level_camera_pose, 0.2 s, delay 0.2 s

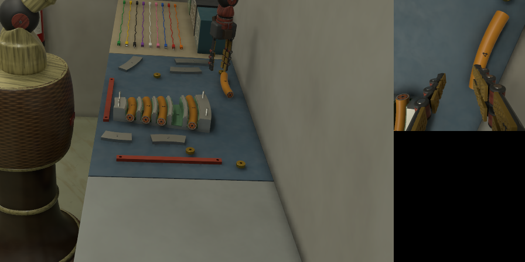R 165 811 1882, -2 100 -1, 91 2 41, 47. Base. Camera 935, 5 51 86, 100 -10 0
R541703721498600499591502541047 B500500500

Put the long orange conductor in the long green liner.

R552712735499600500600501508047
